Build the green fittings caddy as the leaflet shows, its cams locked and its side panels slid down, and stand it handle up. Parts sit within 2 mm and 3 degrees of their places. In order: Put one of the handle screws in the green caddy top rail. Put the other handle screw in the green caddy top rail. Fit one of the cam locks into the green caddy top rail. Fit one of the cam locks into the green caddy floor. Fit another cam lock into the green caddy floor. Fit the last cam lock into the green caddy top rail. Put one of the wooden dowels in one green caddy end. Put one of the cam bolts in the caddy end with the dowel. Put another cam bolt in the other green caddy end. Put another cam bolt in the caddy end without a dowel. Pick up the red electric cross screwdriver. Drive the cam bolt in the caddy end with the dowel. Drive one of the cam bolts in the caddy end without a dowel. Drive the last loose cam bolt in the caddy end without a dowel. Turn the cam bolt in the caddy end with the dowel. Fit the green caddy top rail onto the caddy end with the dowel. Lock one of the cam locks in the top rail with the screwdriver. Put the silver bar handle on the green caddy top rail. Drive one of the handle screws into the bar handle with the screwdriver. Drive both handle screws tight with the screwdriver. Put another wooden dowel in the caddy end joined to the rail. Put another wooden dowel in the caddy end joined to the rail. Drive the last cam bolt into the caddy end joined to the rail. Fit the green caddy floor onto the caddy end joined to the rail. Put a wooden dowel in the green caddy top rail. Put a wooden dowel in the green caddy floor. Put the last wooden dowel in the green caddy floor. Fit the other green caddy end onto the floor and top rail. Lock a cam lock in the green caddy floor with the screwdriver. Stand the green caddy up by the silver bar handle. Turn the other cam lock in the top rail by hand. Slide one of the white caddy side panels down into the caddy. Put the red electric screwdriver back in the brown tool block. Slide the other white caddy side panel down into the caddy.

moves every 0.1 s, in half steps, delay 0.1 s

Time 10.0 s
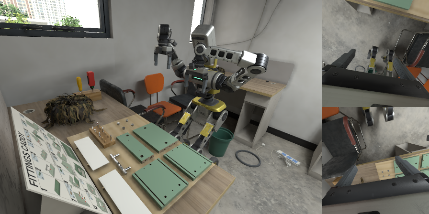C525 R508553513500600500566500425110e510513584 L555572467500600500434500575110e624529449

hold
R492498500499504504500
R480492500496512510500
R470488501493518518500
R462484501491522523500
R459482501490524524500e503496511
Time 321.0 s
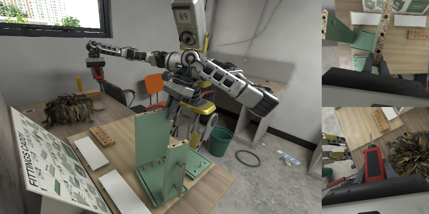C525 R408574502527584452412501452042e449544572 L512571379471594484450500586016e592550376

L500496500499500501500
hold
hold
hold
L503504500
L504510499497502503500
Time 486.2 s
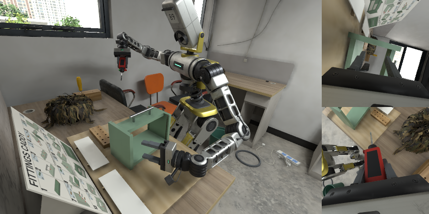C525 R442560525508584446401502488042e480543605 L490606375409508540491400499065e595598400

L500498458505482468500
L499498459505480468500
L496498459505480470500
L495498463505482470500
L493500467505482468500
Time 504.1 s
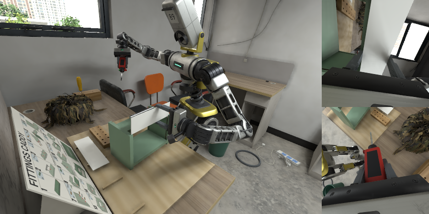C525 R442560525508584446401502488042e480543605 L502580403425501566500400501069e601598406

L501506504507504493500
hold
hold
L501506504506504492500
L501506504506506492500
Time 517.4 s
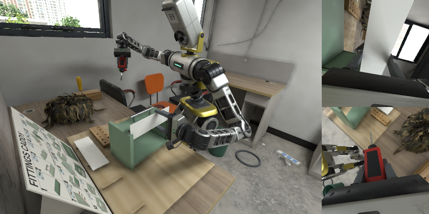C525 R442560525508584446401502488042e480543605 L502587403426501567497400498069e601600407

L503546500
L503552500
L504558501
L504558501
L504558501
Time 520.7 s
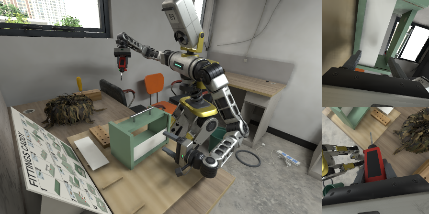C525 R442560525508584446401502488042e480543605 L512610395426501567497400498078e601602411

L520462480e517480486
L527444476
L526430475
L521420479
L514416483
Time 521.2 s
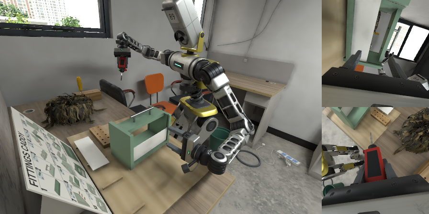C525 R442560525508584446401502488042e480543605 L517598390426501567497400498078e605597408

L511416486
L510422487
L509438492
L506458494
L503478497
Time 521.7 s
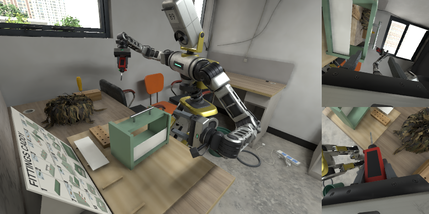C525 R442560525508584446401502488042e480543605 L520578387426501567496400498078e607592403

L501492499
hold
hold
hold
B500500506
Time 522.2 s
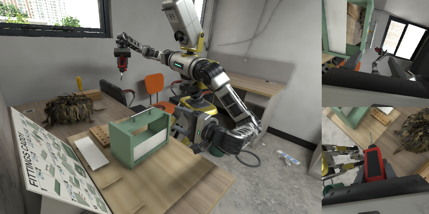C525 R442560525508584446401502488042e480543605 L520575386426501567497400498078e608591402

B500500515
B500500527
L501502499 B500500537
R500498497 B500500547
L501500499 B500500555
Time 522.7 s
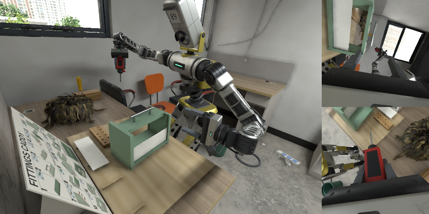C525 R440560515513584447402502479042e473543599 L531575383420501560497400497078e614591406

B500500563
L503500500 B500500569
B500500574
B500500577
B500500579
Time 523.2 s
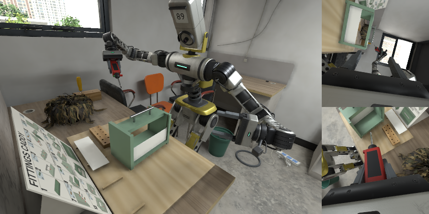C525 R439560484525584452411502455042e451543575 L561575380407501538498400497078e635591423

B500500579
B500500577
R500498500 B500500574
B500500569
B500500563
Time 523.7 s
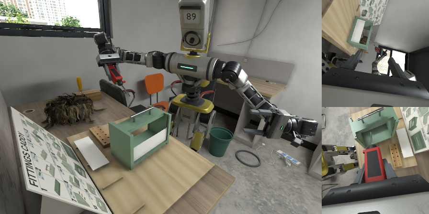C525 R449560451538584462427502431042e433543541 L595575387400501510499400496078e653591449

B500500556
B500500548
B500500538
R500498503 L499500499 B500500528
Le506494500 B500500517
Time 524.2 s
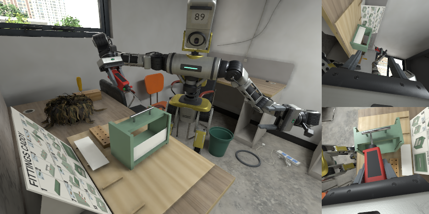C525 R459560432544584469441502419042e427543515 L615575395400501491500400496078e661591469

R497498503 L497500500
hold
hold
hold
R500498500501500499500
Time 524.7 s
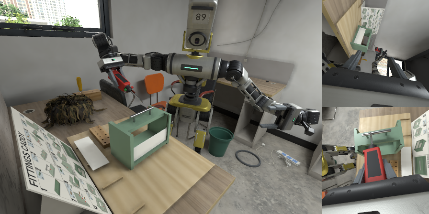C525 R460560430545584470442502418042e426543512 L616575396401501489500400496078e663590472

R497496500509504494500
R496494499516510490500
R493494496523512486500
R493494496526514483500
R493492496527516482500
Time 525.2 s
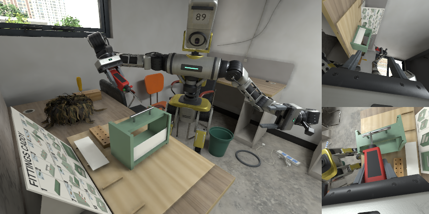C525 R459559430550583478438518424042e426544508 L616575396401501489500400496078e663590472

R493492496530516482500
R492492494530516482500
R492492494528516481500
R493490496527516482500
R494490494527516482500
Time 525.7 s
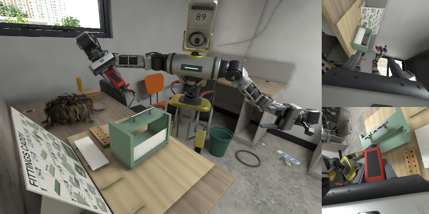C525 R457557428563578492433548443042e426545499 L616575396401501489500400496078e663590472

R493490493528514483500
R492490494530514482500
R493490493528516481500
R493490493527516482500
R492490494528516483500
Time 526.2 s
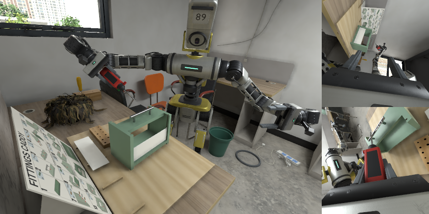C525 R455555426574567501437571469042e427545492 L616575396401501489500400496078e663590472

R493490496528516483500
R493490496528516483500
R493492499528516483500
R492492500528518483500
R491492503528518483500
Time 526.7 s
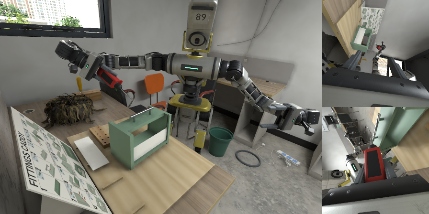C525 R453553425585553505447585499042e428546488 L616575396401501489500400496078e663590472

R491492503528516483500e499494501
R491494503530516485500
R493494504530518485500
R493494507530518485500
R491494508530518488500
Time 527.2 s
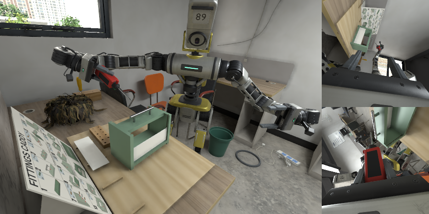C525 R450551426592538504463587531042e428546489 L616575396401501489500400496078e663590472

R490494507530518488500
R491494506530518485500
R491496506530518485500
R493496507528516486500
R493496507528516486500
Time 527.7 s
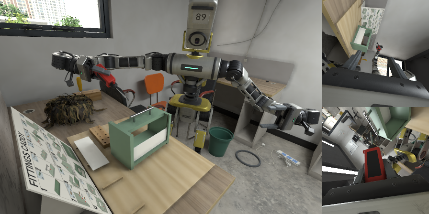C525 R448550428597526497481578560042e427547493 L616575396401501489500400496078e663590472

R490496507530518488500
R490496507531518486500
R490496507530518485500
R489496508528518486500
R486496511528520489500
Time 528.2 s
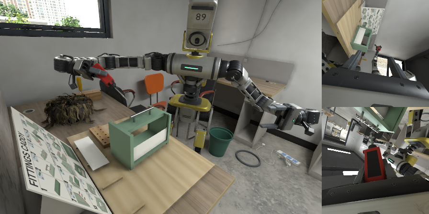C525 R445549430598515486502559581042e426547500 L616575396401501489500400496078e663590472

R487498513530520488500
R486498514530520488500
R484498515528520489500
R483498517528520489500
R484500518528520489500
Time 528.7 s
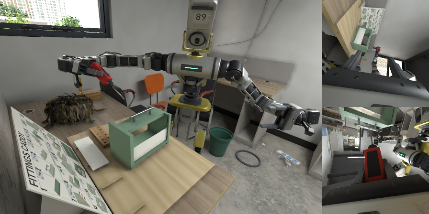C525 R441549434595511471524533591042e426546510 L616575396401501489500400496078e663590472

R481502521528522489500
R480502522528522489500
R481500524527522490500
R481502524527522490500
R480502522528522489500
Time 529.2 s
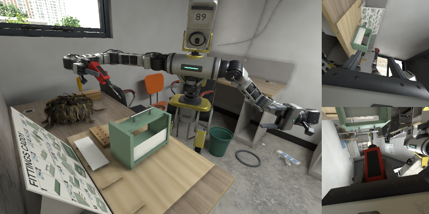C525 R436550439588512455545505589042e428544522 L616575396401501489500400496078e663590472

R479502524528522489500
R480502525528522492500
R480504525528522492500
R478504527527522490500
R476504529527524490500e517490537
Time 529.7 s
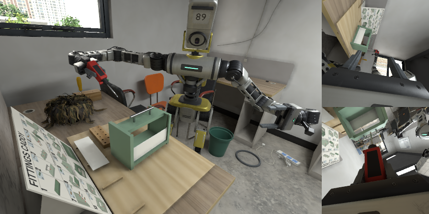C525 R431551446579518441562477575042e432540534 L616575396401501489500400496078e663590472

R476504532527524493500e521494541
R476506535526524495500
R473506538526526495500
R470506541527526496500
R468506545525526497500
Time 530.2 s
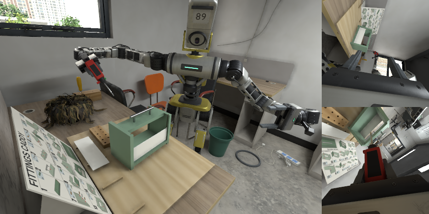C525 R423553455564530430575457550042e438537545 L616575396401501489500400496078e663590472

R468508548525526497500
R466508551525528500500
R464510552525528500500
R465508553524528502500
R465508556524528502500
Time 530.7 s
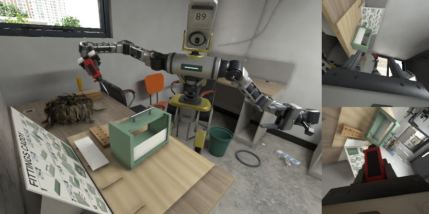C525 R414556469546547425583448518042e445530554 L616575396401501489500400496078e663590472

R465508559524528502500
R464510560524528502500
R461512566524530505500
R460512570523530506500e531478517
R460512579523528509500
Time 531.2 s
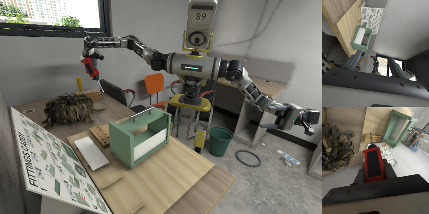C525 R404559486523565428585450483042e454522559 L616575396401501489500400496078e663590472

R458514583521528510500
R457514590521528513500
R457514596520528514500
R455516600518528516500
R455516603518528519500e527492513
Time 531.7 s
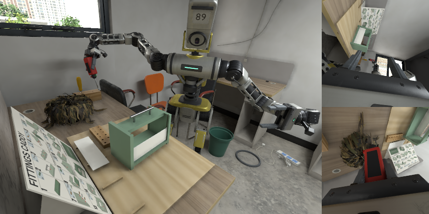C525 R392563510497579439581466452042e462516563 L616575396401501489500400496078e663590472

R455516606520526520500e527496513
R459512599518524519500e520500512
R475508561511514511500e511498506
R491502523
hold
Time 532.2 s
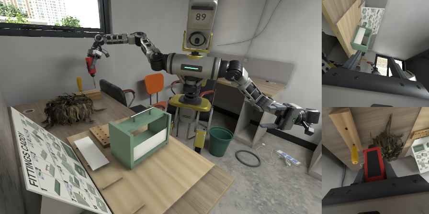C525 R383567532475585453574485434042e468515566 L616575396401501489500400496078e663590472

hold
hold
hold
R483504542506512509500
R464514586514522517500
R458524586514520517500
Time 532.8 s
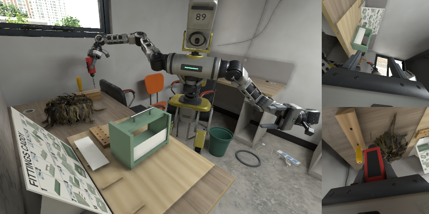C525 R380568538469585457570490430042e468515566 L616575396401501489500400496078e663590472

R463534553511514511500
R472538519506508506500
R479534498
R490520493
hold
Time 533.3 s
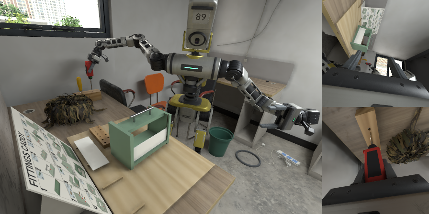C525 R372577547460585465564499423042e466518566 L616575396401501489500400496078e663590472

R500498500
hold
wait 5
R501496501
hold
hold
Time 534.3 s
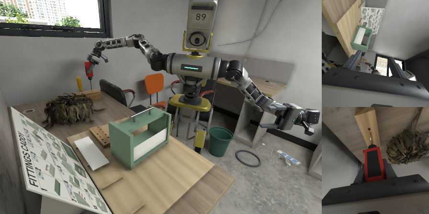C525 R372577547460585466564499423042e465519566 L616575396401501489500400496078e663590472

hold
R504502504501500501500
R506506509
R506510509501502501500
R503512503
R503514500
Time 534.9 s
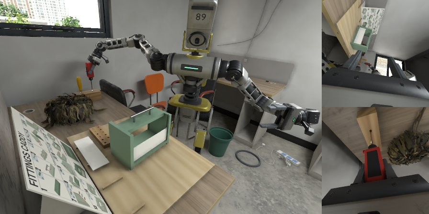C525 R373579548459585467564501423042e466519566 L616575396401501489500400496078e663590472

R500516500e499514504
R500520500
R500524500
R500530500
R500534500
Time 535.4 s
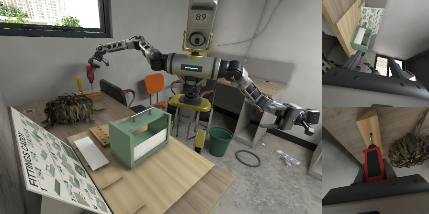C525 R373585548459585467564501423042e466522567 L616575396401501489500400496078e663590472

R500536500
R500536500
R500530500
R500522500
R500510500
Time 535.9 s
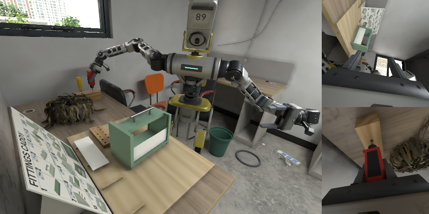C525 R373594548459585467564500423042e464526568 L616575396401501489500400496078e663590472

hold
hold
R500500500500500500528
hold
hold
hold
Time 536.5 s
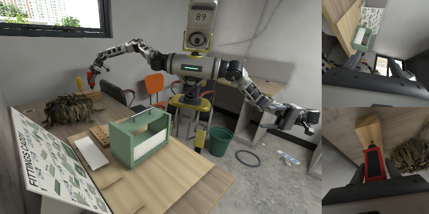C525 R373595548459585467564500423070e464526568 L616575396401501489500400496078e663590472

hold
hold
R506490506
R515468513
R525450520
